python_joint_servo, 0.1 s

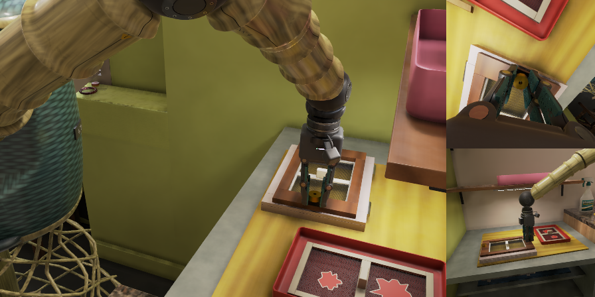R joints 128 31 41 109 117 57 164, 707 -141 68, 0 0 -100, -95 30 0, 25. Torso joints 535. Camera 456 -902 564, 7 89 -45, 100 -7 0
arm.servo_j([2.237, 0.532, 0.714, 1.900, 2.037, 1.001, 2.857])
arm.gripper.move(0.025)
torso.move(0.535)

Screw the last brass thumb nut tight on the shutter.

arm.servo_j([2.239, 0.533, 0.715, 1.901, 2.036, 1.002, 2.857])
arm.gripper.move(0.036)
